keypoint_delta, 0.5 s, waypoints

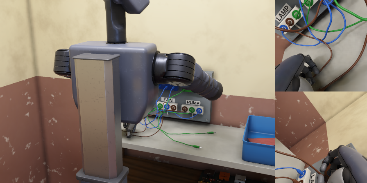R 42 466 1663, -20 91 37, -86 -34 37, 0, tips 18 36 106, 19 58 108, 7 44 74, -10 40 66, -21 39 59. L -43 676 1486, -7 100 6, -28 4 -96, 26, tips 17 -18 106, 16 -75 107, 6 -44 74, -10 -41 66, -22 -39 59. Base. Camera 673, 0 28 96, 100 2 0

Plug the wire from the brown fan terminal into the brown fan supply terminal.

R504500504500500499500500499t500501500i500495500m500500500r500500500l500500500 L549502495497499500498500499t500500499i499499501m500501499r500500500l500500500 B500500500
